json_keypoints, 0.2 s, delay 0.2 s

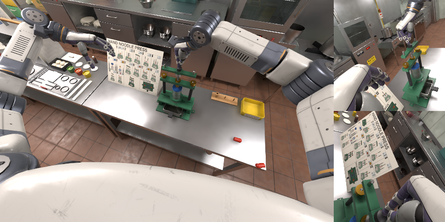R 624 32 1115, -1 0 -100, 83 55 -1, 0, tips 8 49 121, 17 48 125, 6 44 73, -10 40 65, -22 40 59. L 566 376 1143, -14 -42 -90, -59 76 -26, 90, tips 15 6 124, 20 -99 125, 4 -99 125, -12 -99 121, -28 -99 105. Base. Head 9 58. Camera 117 12 1506, 52 8 -85, 16 -99 0
{"right": {"points": [624.9, 31.1, 1235.2, 615.2, 26.1, 1115.2, 631.8, 37.2, 1115.1], "thumb": [7.7, 49.0, 121.4], "index": [17.3, 47.8, 124.5], "middle": [6.4, 43.7, 72.8], "ring": [-9.7, 40.4, 65.1], "little": [-21.7, 39.6, 58.5]}, "left": {"points": [583.0, 426.6, 1250.9, 533.0, 417.9, 1129.0, 598.4, 334.1, 1157.9], "thumb": [14.9, 5.8, 124.4], "index": [20.4, -99.2, 125.2], "middle": [4.2, -99.4, 125.2], "ring": [-12.1, -99.4, 121.4], "little": [-28.2, -99.1, 105.1]}, "base": [0.0, 0.0, 0.000], "head": [0.157, 1.012]}

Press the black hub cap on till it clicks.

{"right": {"points": [624.2, 29.8, 1240.4, 612.9, 23.7, 1120.6, 629.6, 34.8, 1120.2], "thumb": [17.6, 63.8, 113.2], "index": [21.0, 29.0, 113.5], "middle": [6.4, 43.7, 70.4], "ring": [-9.7, 40.4, 62.7], "little": [-20.7, 39.6, 56.5]}, "left": {"points": [583.9, 425.8, 1250.8, 533.8, 417.2, 1128.9, 599.3, 333.4, 1157.7], "thumb": [15.0, 6.1, 124.4], "index": [20.5, -100.0, 125.2], "middle": [4.3, -98.8, 125.1], "little": [-27.9, -98.6, 105.1]}, "head": [0.155, 1.011]}
